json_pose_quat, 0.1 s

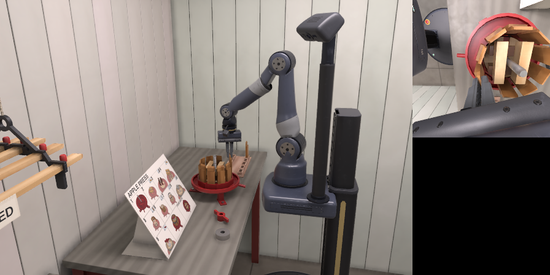R 355 -73 204, 0 0 -100, 95 30 0, 5. Base. Camera 20 1513 817, 26 -92 -31, -96 -26 -3
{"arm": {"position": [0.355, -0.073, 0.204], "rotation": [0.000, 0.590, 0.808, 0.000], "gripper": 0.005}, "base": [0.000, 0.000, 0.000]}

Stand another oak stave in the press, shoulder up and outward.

{"arm": {"position": [0.356, -0.074, 0.198], "rotation": [0.001, 0.590, 0.808, 0.001], "gripper": 0.000}}
